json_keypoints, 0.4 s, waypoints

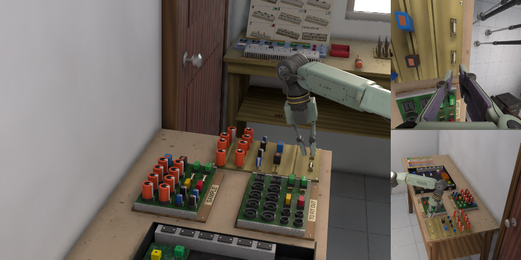R 616 -185 77, -21 18 -96, -74 61 27, 14. Base. Camera 1544 939 809, -40 -81 -43, -90 44 3
{"arm": {"points": [641.5, -205.9, 192.9, 629.0, -195.2, 72.9, 603.9, -174.4, 82.1]}, "base": [0.0, 0.0, 0.000]}

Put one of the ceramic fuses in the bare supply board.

{"arm": {"points": [594.7, -285.3, 163.6, 570.5, -265.3, 46.6, 546.5, -245.2, 59.9]}, "base": [0.2, 0.0, 0.000]}
